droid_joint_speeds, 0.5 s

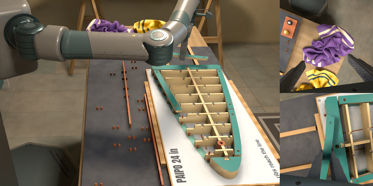R joints 92 46 -78 82 -91 102 86, 684 -364 966, 1 0 -100, -77 -64 -1, 20. L joints 118 30 -99 85 -67 97 -126, 639 173 1106, 0 0 -100, 0 100 0, 128. Torso joints 620. Base. Camera -235 -1266 1620, 50 66 -56, 81 -58 4

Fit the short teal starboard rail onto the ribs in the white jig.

[-0.04, 0.55, 0.06, 0.33, 0.04, 0.03, 0.31, 1.00, 0.00, 0.00, 0.00, 0.00, 0.00, 0.00, 0.00, 0.00, 0.000, 0.000, 0.000, 0.000]
